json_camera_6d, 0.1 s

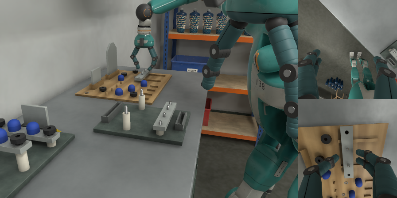R -22 -150 1131, -1 93 37, 96 10 -24, 41, tips 0 -30 145, 12 29 146, -12 29 147. L 119 -3 299, -2 93 36, -42 -34 84, 126, tips 0 75 145, 12 -74 147, -12 -74 147. Base. Camera 1180, 2 -93 -36
{"right": {"position": [-0.022, -0.150, 1.131], "rotation": [0.266, -0.356, 0.896, 0.964, 0.105, -0.244], "gripper": 0.041, "thumb": [0.000, -0.030, 0.145], "index": [0.012, 0.029, 0.146], "middle": [-0.012, 0.029, 0.147]}, "left": {"position": [0.119, -0.003, 0.299], "rotation": [-0.906, 0.141, -0.400, -0.423, -0.337, 0.841], "gripper": 0.126, "thumb": [0.000, 0.075, 0.145], "index": [0.012, -0.074, 0.147], "middle": [-0.012, -0.074, 0.147]}, "base": [0.000, 0.000, 0.000]}

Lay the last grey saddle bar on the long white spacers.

{"right": {"position": [-0.022, -0.138, 1.136], "rotation": [0.274, -0.348, 0.897, 0.962, 0.109, -0.252], "gripper": 0.035, "thumb": [0.000, -0.028, 0.145], "index": [0.012, 0.028, 0.146], "middle": [-0.012, 0.027, 0.147]}, "left": {"position": [0.120, -0.003, 0.299], "rotation": [-0.906, 0.141, -0.400, -0.424, -0.337, 0.841], "gripper": 0.126, "thumb": [0.000, 0.075, 0.145], "index": [0.012, -0.074, 0.147], "middle": [-0.012, -0.074, 0.147]}, "base": [0.000, 0.000, 0.000]}
